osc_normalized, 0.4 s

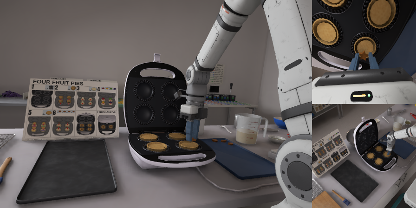R 508 -45 108, 0 0 -100, 41 -91 0, 27. Base. Camera -102 352 327, 92 -37 -15, -36 -93 7

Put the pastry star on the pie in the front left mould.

[0.106, 0.586, -0.001, 0.008, 0.003, -0.204, 0.54, 0.000, 0.000, 0.000]
